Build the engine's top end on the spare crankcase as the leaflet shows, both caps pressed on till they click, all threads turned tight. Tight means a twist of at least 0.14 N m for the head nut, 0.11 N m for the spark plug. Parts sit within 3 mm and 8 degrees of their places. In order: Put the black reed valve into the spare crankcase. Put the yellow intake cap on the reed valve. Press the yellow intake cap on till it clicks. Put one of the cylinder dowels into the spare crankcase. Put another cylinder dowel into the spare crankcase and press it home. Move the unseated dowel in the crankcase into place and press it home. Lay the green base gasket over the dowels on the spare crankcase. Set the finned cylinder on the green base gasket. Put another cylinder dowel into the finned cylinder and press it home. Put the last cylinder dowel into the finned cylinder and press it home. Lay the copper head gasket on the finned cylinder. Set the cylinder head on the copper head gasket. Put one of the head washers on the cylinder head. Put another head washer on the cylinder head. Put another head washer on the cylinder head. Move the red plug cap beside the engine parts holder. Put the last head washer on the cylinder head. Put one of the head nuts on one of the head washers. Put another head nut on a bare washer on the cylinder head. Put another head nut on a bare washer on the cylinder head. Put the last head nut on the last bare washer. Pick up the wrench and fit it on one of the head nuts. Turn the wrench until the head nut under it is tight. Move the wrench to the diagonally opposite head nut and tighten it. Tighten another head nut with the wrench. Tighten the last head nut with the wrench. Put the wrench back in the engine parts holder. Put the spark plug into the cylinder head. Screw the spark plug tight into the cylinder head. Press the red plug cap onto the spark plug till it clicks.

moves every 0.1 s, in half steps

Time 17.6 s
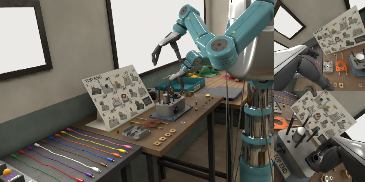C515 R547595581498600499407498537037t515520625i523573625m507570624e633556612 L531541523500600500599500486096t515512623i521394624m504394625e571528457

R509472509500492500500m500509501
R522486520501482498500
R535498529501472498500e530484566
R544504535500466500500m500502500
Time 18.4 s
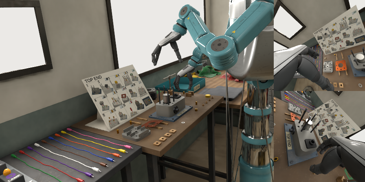C515 R563594593498600499400498496050t515514625i523579625m507580625e646548636 L531541523500600500599500486096t515512623i521394624m504394625e571528457

R547508536501462498500
R547506536500464500500
R547506536500464500500
R547506536500464500500
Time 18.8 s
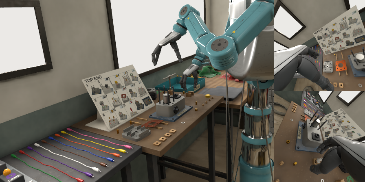C515 R573595601498600500405498469050t515514625i523579625m507580625e652535651 L531541523500600500599500486096t515512623i521394624m504394625e571528457

R547506536501464498500
R547506536499464497500
R547508536499462497500
R547508536500462500500
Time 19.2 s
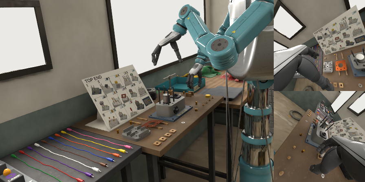C515 R583597608499600499417499445050t515514625i523579625m507580625e653519663 L531541523500600500599500486096t515512623i521394624m504394625e571528457

R547506536500464500500
R547506536501464498500
R547506536501464498500
R546508535500464500500
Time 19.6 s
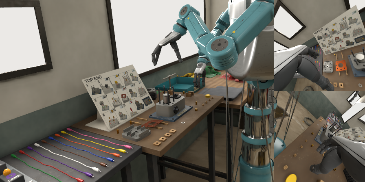C515 R593598616500600500434500425050t515514625i523579625m507580625e650505669 L531541523500600500599500486096t515512623i521394624m504394625e571528457

R545508533500464500500
R541512531501464498500
R538518528501462498500
R532526521500468500500
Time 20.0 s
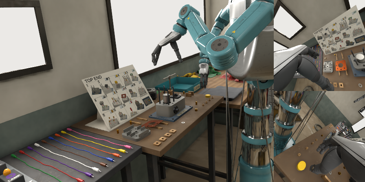C515 R601601622500600500455500411050t515514625i523579625m507580625e649500671 L531541523500600500599500486096t515512623i521394624m504394625e571528457

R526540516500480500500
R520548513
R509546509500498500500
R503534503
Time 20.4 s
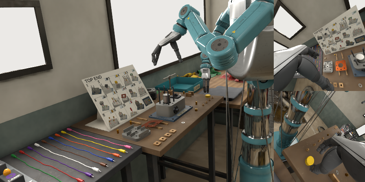C515 R604610625500600500460500408050t515514625i523579625m507580625e650506669 L531541523500600500599500486096t515512623i521394624m504394625e571528457

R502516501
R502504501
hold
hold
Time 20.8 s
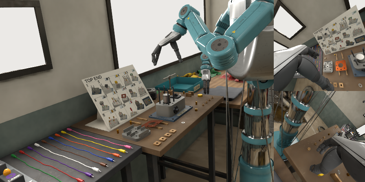C515 R605612625500600500460500408050t515514625i523579625m507580625e650507668 L531541523500600500599500486096t515512623i521394624m504394625e571528457

hold
R483496510500488500500
R467494520500478500500
R455492528500470500500
